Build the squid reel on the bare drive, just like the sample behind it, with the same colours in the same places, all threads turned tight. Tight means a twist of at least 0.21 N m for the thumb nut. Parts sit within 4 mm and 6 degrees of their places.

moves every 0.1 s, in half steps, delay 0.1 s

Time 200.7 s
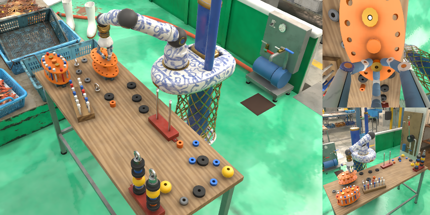C542 R421793694501600500600499495023t500482646i517510646m482511647e461697632

R499500502502490501500t500498500i501501500m498500500
R499498502500452500500t500497500i501501499
R500496500501412498500t500498500m499500499
R502496501501390498500
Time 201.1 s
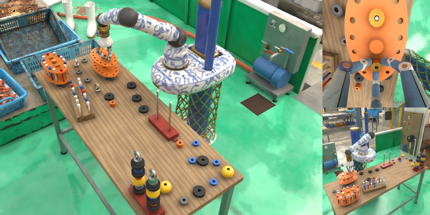C542 R420793694501600500598499517028t500479646i518511646m479511647e461696633

R502496501501384498500e512468527
R502496501499386497500
R500496500499386497500t500499500i501500500m501500500
R500496500500386500500
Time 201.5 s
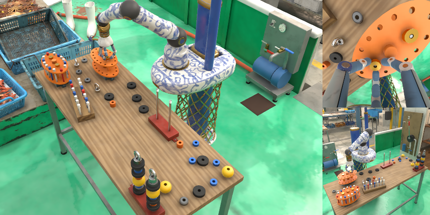C542 R421792694501600500555499584029t500478646i518511646m479511646e464689639

R500496500500384500500
R502498501501386498500
R502498501501386498500t500501500e510480533
R500500500499386497500
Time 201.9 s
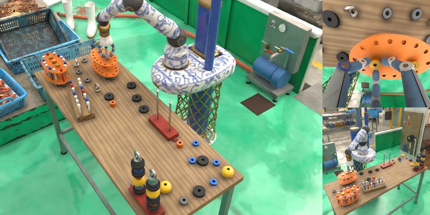C542 R420792694500600501475499597030t500476646i519511646m479511646e467682647

R500500500499386497500
R500500500501386498500
R500500500500386500500
R500500500498386499500t500501499
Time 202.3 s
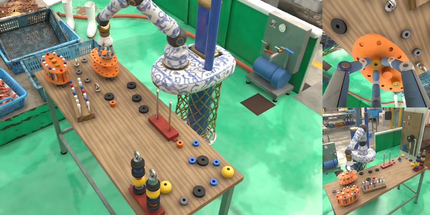C542 R421792694500600501412500547029t500477646i519511646m479511646e469678654

R500500500499386497500
R500500500501386498500
R500500500500386500500e510492528
R502500501500386500500t500500501i500500501
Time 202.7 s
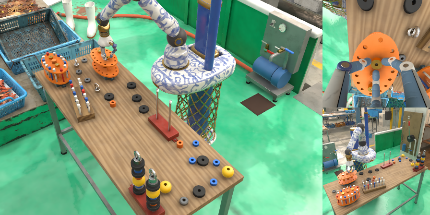C542 R420792694500600501406501467029t500478646i519512646m480511646e471675662

R502500501501386498500
R502500501501386498500
R500500500498386499500
R501500498498386499500i499499499
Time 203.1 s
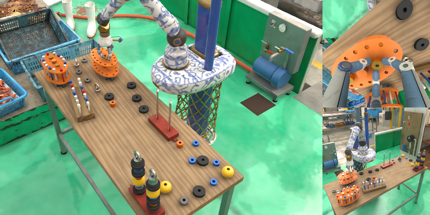C542 R421792695500600501460501408030t500478647i520513647m480511646e473674668

R501500498500386500500
R501502498500386500500t500499500i500499500
R500504500500386500500i501500500e503500523
R500504500500386500500
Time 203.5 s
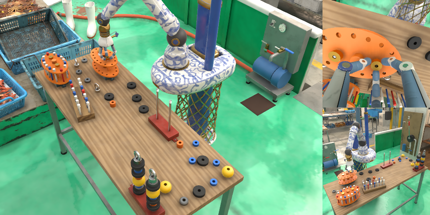C542 R421792694500600501541500409029t500477647i519512646m480511646e475673675

R500504500500392500500t500503500i499499500m502500500
R500502500500430500500t500505500i497498500m503499500e505502528
R500500500500472500500t500505500
Rt500505500i497498500m503498500
